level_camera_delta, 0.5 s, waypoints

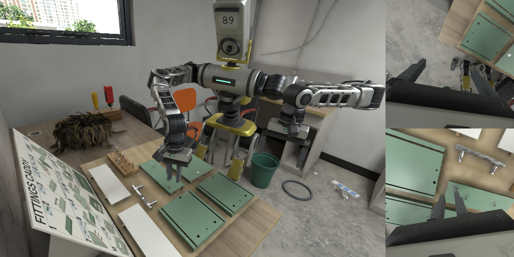R -40 455 541, 1 100 -1, -95 1 30, 23. L 310 342 537, 0 100 0, -84 0 55, 110. Base. Camera 533, 3 43 90, 100 -6 0

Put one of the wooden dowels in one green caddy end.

R500500500500500500500 B499500519
